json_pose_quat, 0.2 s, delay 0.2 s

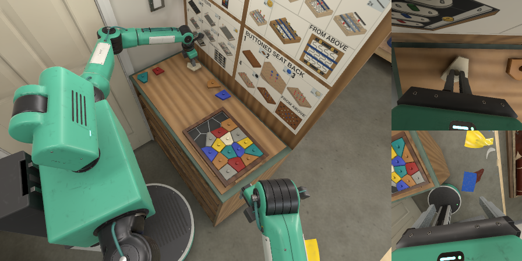R 403 -286 297, 0 0 -100, 0 -100 0, 110. L 629 606 52, 18 0 -98, -1 -100 0, 13. Base. Camera 215 -320 965, 21 47 -86, 90 -44 -2
{"right": {"position": [0.403, -0.286, 0.297], "rotation": [0.000, 1.000, 0.000, -0.001], "gripper": 0.110}, "left": {"position": [0.629, 0.606, 0.052], "rotation": [0.000, -0.996, 0.004, -0.089], "gripper": 0.013}, "base": [0.000, 0.000, 0.000]}

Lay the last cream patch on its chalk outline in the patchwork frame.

{"right": {"position": [0.403, -0.287, 0.298]}, "left": {"position": [0.614, 0.568, 0.095], "rotation": [-0.006, -0.994, 0.069, -0.089], "gripper": 0.000}}
